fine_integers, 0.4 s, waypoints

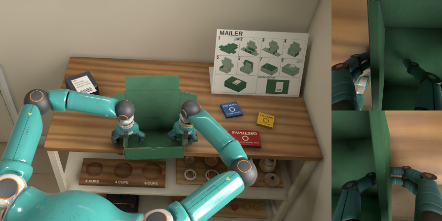R 589 -209 26, 12 11 -99, 26 -96 -8, 5, tips 0 -8 126, 12 14 130, -12 15 130. L 534 -2 20, 15 1 -99, 25 -97 3, 76, tips 0 47 146, 12 -47 147, -12 -46 147. Base. Camera -344 -314 1234, 66 12 -74, 23 -97 4
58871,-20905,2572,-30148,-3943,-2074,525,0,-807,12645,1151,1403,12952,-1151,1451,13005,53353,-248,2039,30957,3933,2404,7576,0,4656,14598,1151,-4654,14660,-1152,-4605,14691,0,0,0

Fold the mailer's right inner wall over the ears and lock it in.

59095,-20963,2977,-30092,-3979,-2049,10,0,11,12093,1152,-40,12159,-1151,-89,12110,53124,113,36,31219,4029,2238,8525,0,5235,14593,1151,-4690,14660,-1151,-5249,14684,-6,-3,1
